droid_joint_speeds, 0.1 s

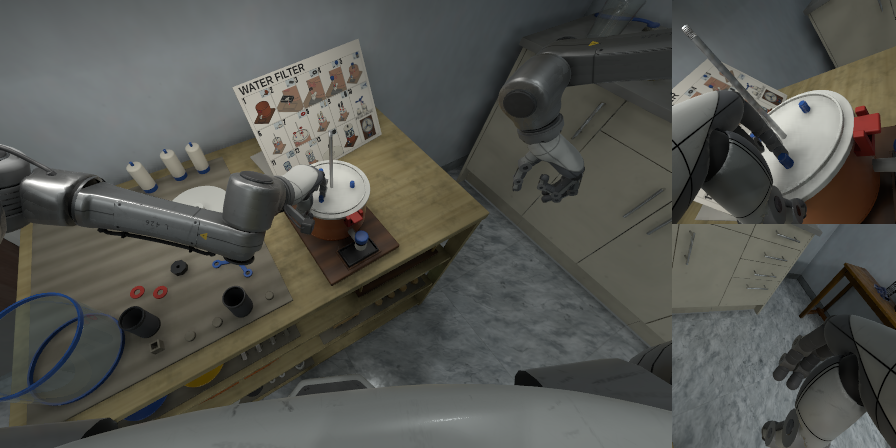R joints 89 79 -107 99 -94 96 -24, 490 -466 205, 0 0 -100, -51 -86 0, 42, tips 14 22 134, 26 79 135, 7 80 135, -11 44 71. L joints 67 46 -97 127 6 -62 93, 539 -4 151, 18 -14 -97, -84 50 -23, 28, tips 14 -20 134, 17 -80 136, 7 -48 67, -12 -47 60. Torso joints 784. Base. Head -6 56. Camera 127 -9 670, 56 -6 -83, -10 -100 0

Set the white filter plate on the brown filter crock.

[0.00, 0.00, 0.00, 0.00, 0.00, 0.00, 0.00, 0.59, 0.000, 0.000, 0.000, 0.000, 0.000, 0.000, 0.000, 0.000, 0.000, 0.000, 0.000, 0.000, 0.00, 0.00, 0.00, 0.00, 0.00, 0.00, 0.00, 0.72, 0.000, 0.000, 0.000, 0.000, 0.000, 0.000, 0.000, 0.000, 0.000, 0.000, 0.000, 0.000, 0.000, 0.000, 0.000, 0.00, 0.00, 0.00]
